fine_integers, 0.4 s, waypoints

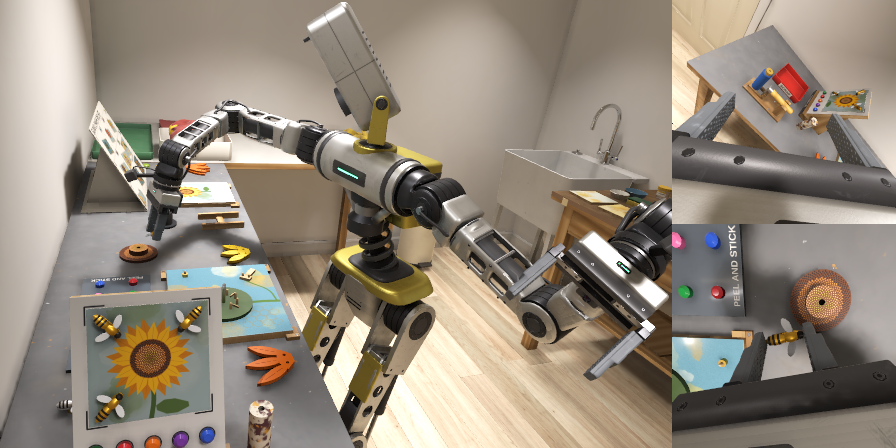R 447 -336 92, 26 -1 -97, -7 -100 -1, 44. L 300 618 351, 85 -10 -51, 14 -90 41, 110. Base. Camera 826 822 660, -59 -70 -39, -79 60 12
44696,-33633,9195,31103,-1031,4094,4391,30003,61841,35109,24521,4753,13556,11000,0,0,0

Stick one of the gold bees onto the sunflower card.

34421,-44329,8732,31260,1526,4323,3391,29968,61848,35159,24522,4758,13565,11000,2,-1,1
